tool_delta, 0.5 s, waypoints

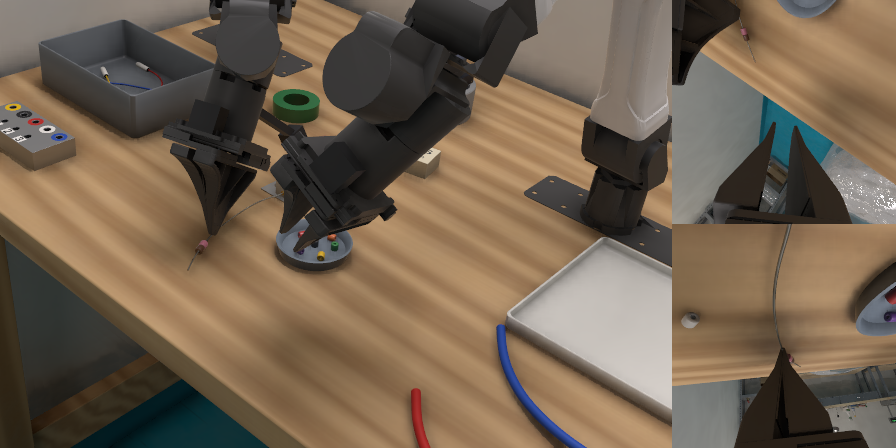R -79 537 781, -24 82 -51, 90 -1 -44, 0. L 6 457 660, -63 78 -2, 64 50 -58, 18. Camera 556, 5 56 83, 100 -9 0

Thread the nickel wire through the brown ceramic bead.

L503501500500500500499
